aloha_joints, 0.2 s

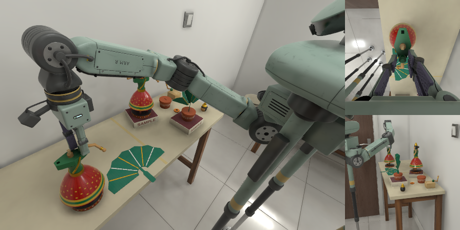R joints -46 111 -82 61 -75 106 -2, 342 599 1025, -1 1 -100, 93 38 0, 27. Torso joints 601. Base. Camera -19 547 1377, 68 -41 -60, -44 -89 11
[-0.807, 1.945, -1.429, 1.056, -1.301, 1.856, -0.028, 0.23, 0.601, 0.000, 0.000, 0.000]

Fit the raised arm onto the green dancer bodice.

[-0.812, 1.972, -1.418, 1.028, -1.290, 1.884, -0.041, 0.32, 0.601, 0.000, 0.000, 0.000]
